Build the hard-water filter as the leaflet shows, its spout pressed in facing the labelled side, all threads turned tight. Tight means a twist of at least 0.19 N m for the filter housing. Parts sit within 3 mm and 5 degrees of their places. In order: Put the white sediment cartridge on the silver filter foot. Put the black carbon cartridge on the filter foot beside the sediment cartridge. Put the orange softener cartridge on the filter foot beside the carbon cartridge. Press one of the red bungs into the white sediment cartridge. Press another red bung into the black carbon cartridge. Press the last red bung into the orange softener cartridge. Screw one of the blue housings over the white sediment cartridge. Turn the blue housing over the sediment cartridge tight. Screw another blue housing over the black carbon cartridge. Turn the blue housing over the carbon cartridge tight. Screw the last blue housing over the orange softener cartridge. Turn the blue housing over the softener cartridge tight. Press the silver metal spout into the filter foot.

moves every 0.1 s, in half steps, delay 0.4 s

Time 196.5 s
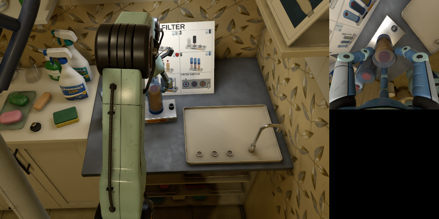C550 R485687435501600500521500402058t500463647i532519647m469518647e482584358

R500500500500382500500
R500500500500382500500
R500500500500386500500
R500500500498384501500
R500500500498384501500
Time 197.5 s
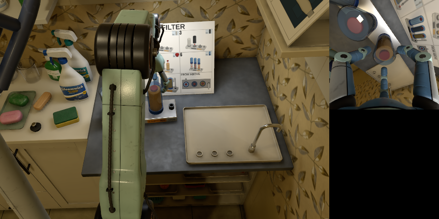C550 R485684435500600500586500552067t500458647i536521647m464521647e482583357

R500516500500436500500
R500506500500478500500
hold
hold
Rt500505500i495498500m504497500
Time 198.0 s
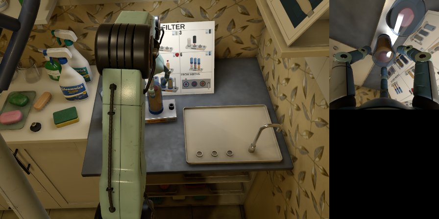C550 R485687435500600500488500599067t500458647i536521647m464521647e482584358

hold
Rt500505500i495498500m504498500
Rt500506500i495497500m505498500
R500500500500502500500t500502500i495497500m505498500
R500500500500510500500i498499499m502499499
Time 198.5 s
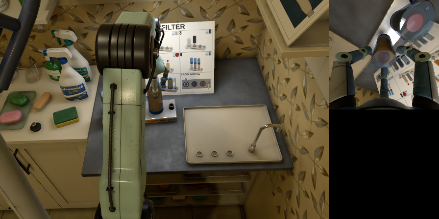C550 R485687435500600500484500599064t500461647i535520647m465520647e482584358

R500500500500546500500t500510497i488493496m511493496
R500500500500586500500t500519494i478488491m521487492
R500500500500604500500t500524491i471484486m527483487
R500500500500610500500
R500500500500612500500i472485487
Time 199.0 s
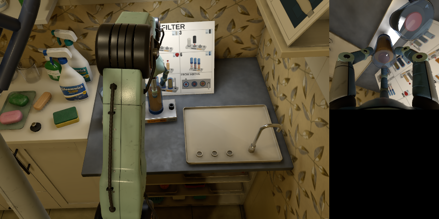C550 R485687435500600500501500600056t500464647i531518647m469518646e482584358

R500498500500606500500t500522492m526483488
R500498500502576499500
R500498500502544499500
R500498500501530502500
R500498500501526502500
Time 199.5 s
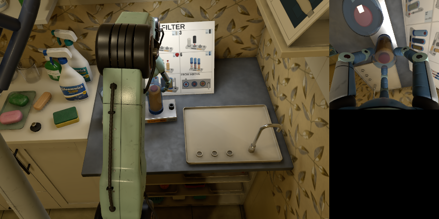C550 R485688435500600500580500560053t500466646i530517646m470518646e482584359

R500498500500526500500
R500498500500526500500
R500498500500526500500
R500498500500526500500
R500498500500526500500
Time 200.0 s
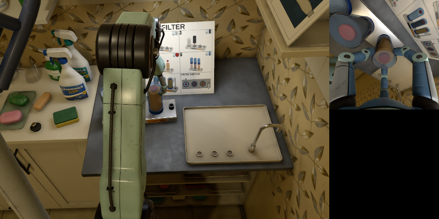C550 R485688435500600500597500524053t500466646i530517646m470518646e482584359

R499498498502528499500
R499498498502528499500m525482488
R500498500500526500500
R500498500500526500500
R500498500500526500500i472487487m525481488
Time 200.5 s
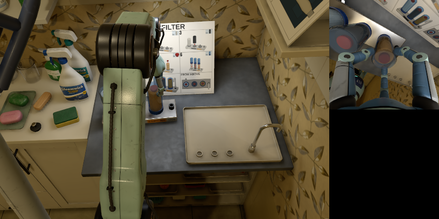C550 R485688435500600500600500496053t500466646i530517646m470518646e482584359

R500498500500528500500
R500498500500528500500
R500498500500520500500
R500498500500514500500
R500498500502510499500i471488487m524480488
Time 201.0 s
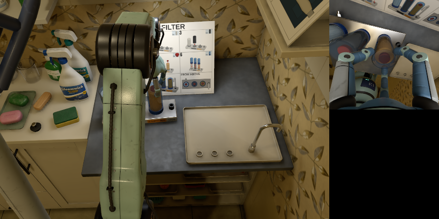C550 R485688435500600500596500472053t500466646i530516646m471518646e482584359

R500500500500498500500
hold
hold
hold
hold
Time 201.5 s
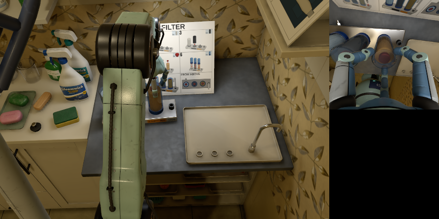C550 R485688435500600500592500462053t500466646i530516646m471519646e482584359

Rt500515495i481492493m517487493
Rt500503499i495498499m504497499
Rt500498500i501501500m499501500
Rt500497500i503502500m497502500
R500500500500500500500t500494500i505503500m494503500
Rt500493500i506504500m494503500
Rt500495500i504503500m496501500
Rt500498500i502501500
R500496500
R500482500
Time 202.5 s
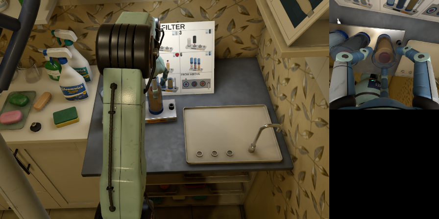C550 R485688435500600499593500464066t500459646i535520646m465521646e482584359

R507466497500498500500
R528452484499492498500
R550448471498488496500
R572460461497484495500
R585478454497480495500
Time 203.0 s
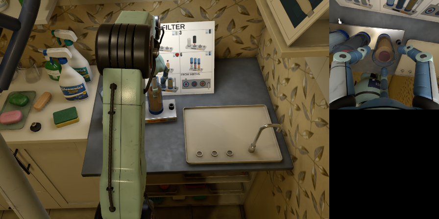C550 R485685435500600499593500464069t500457646i537521646m463521646e482584358

R591490454495478494500
R593498453495478494500
R593502453495478494500
R590506452495478494500
R590508452495478494500
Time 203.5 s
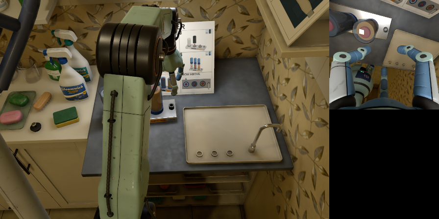C550 R503675425504600498598496478069t500457646i537521646m463521646e486578349

R592508451495480494500
R593506453495480494500
R593502453495480494500
R592500451495480494500
R592498451495480494500
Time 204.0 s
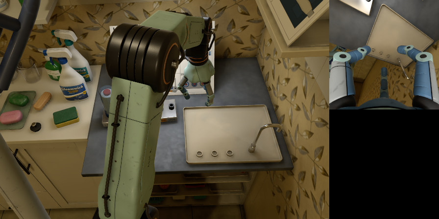C550 R531676411510599495600490501069t500457646i537521646m463521646e494576343

R591496454493480495500
R591496454493480495500
R585498456496482495500
R573498462496486495500
R551502473496490495500
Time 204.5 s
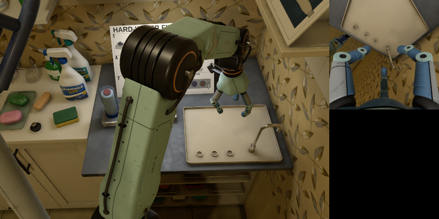C550 R554676399515599494597487519069t500457646i537521646m463521646e499576340

R532502482496492497500
R514500493
hold
R500502500
hold
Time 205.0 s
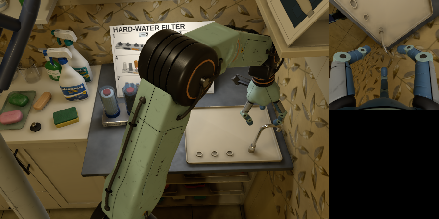C550 R573676389518598492593485533069t500457646i537521646m463521646e506578339

hold
R500510500500496500500t500502500i498499500m502499500
R501524502500494500500t500508500i493496500m506496500
R501542502500494500500t500506499i492496499m507496499
R500556500500494500500t500504500i497498500m503498500
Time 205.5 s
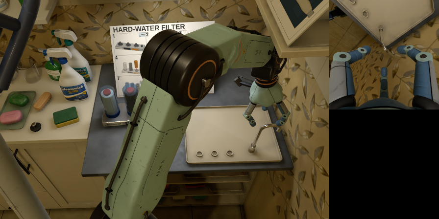C550 R575676388519598491593485534069t500457646i537521646m463521646e507578339

R497560499t500504500i496498500m504498500
R496558500500498500500i497498501
R497546499t500504500m503498500
R500530500t500505499i493496498m507496499
R499514498t500513496i483490493m517491494
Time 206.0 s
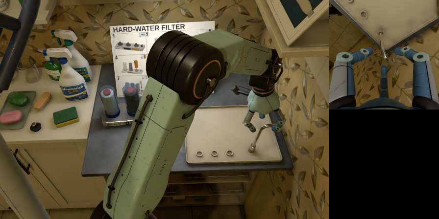C550 R574688388519598492591485539056t500464646i531518646m469518646e510581342

R497504499t500502500i496498499m503498500
Rt500497502i505503502m496502502
hold
Rt500503501i499500502m501499502
R504500498i497498500m504498500
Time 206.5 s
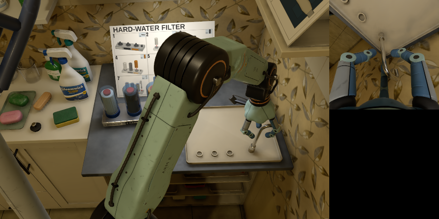C550 R574696388519598492591485539031t500474644i519511643m480512644e512583344

R505500497t500506500i496498500
Rt500505500i496497500m505497500
Rt500505500i496498500
Rt500505500i496498500m504498500
Rt500505500i495498500m505497500
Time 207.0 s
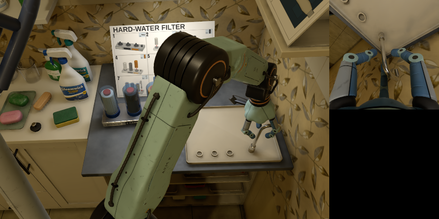C550 R574696388519598492591485539036t500474647i522513647m478513647e512583344

Rt500505500i496498500m505497500
Rt500505500i496497500m505497500
Rt500505500i496497500m505497500
Rt500505500i496497500m505497500
Rt500505500i495497500m505497500
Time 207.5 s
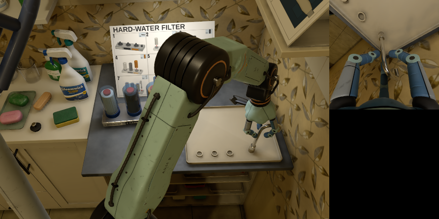C550 R575696388519598492591485539021t500482647i516510647m484509647e512583344

Rt500500499i495497500m505497500
Rt500499499i499500499m505497499
Rt500506497i494497496m506497496
Rt500514494i487493492m512493491
Rt500518492i482490489m517491488
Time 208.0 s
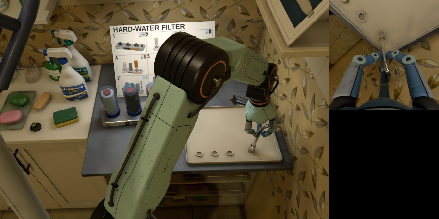C550 R574696388519598492591485539010t500487648i512507647m490506647e512583344

Rt500513494i485491491m513492491
hold
Ri485490491
hold
hold
R503484501
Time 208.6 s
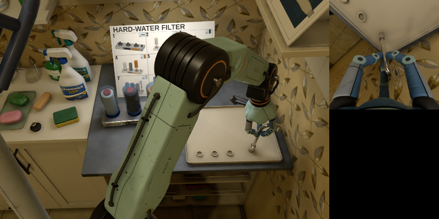C550 R574696388519598492591485539007t500489646i511507646m492505646e512583344

R501470502500502500500
R490462507500508500500
R476460519500514500500i486489491
R450464535499528498500t500513493i484488489m515491490
R426468549499544498500t500514493i483487489m516491490
R413470558501550497500t500515492i482487488m516490489
R412474561499552498500t500516491i480486486m518489487
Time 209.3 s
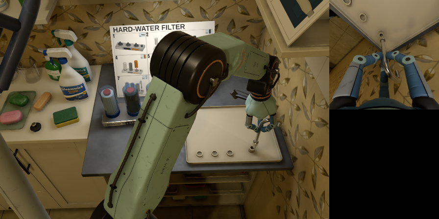C550 R573689389519598492592485535007t500489646i511507646m492505646e511582343

R412476561499552498500
R412476561499552498500
R411478559499552498500m518490488
R411482559499552498500
R407488561499552498500
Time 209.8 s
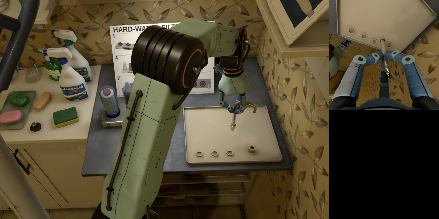C550 R552681403516597483598483494006t500489646i511507646m492504646e502581347

R410496562498552501500
R410504562498552501500
R413512558497550499500
R415518554497548499500
R424520550500544500500
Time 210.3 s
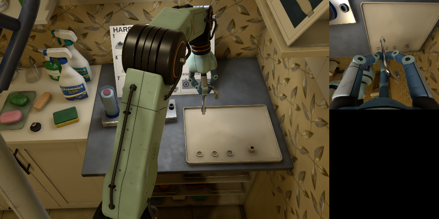C550 R527676419508597476583480449006t500489646i511507646m493505646e496585356

R443518539500536500500i481485486m517490488
R465514524500522500500
R483510511501510502500
hold
hold
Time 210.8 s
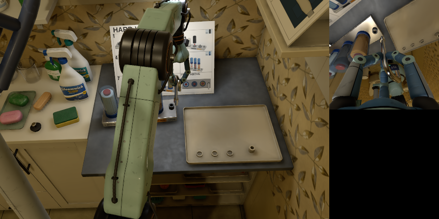C550 R504680434498596472553478418006t500489646i511507646m493505646e491595369

hold
R502502499506502499500
R501504497512504497500
R500502496514504497500
R498504496513504498500
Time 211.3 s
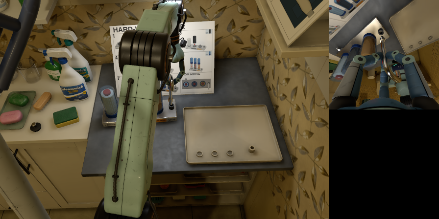C550 R500681437495596473547478414006t500489646i511506646m493505646e490598371

R499502498508502498500
hold
hold
hold
R500502500
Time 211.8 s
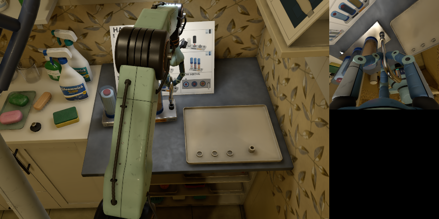C550 R500682436496598482544486411006t500489646i511506646m493505646e489593367

R501508502497500499500
R501510502
R501510502
R501512502t501516491i480484485m516490489
R500512500
R500510500
R500510500
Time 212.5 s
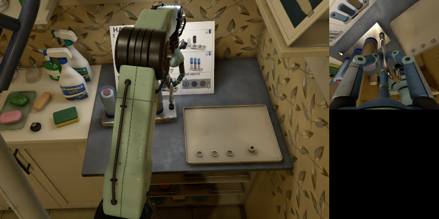C550 R500684436497598482544485411006t500489646i511506646m493505646e489593367

R500512500
R500510500
hold
Rt501517491
hold
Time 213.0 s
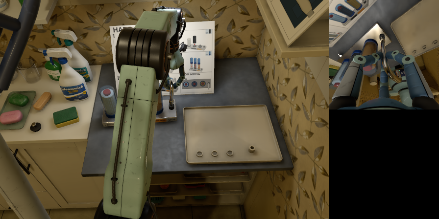C550 R500687437497598482544485411006t500489646i511506646m493504646e489594368

Rt501517491
R500502500t501521487i475482479m521487484
R500506500t501526483i470479473m526484478
R500512500t501526483i469479472m527484478
R500514500t501526483
R500514500t501526483
R500518500t501525484i470479473m526484479
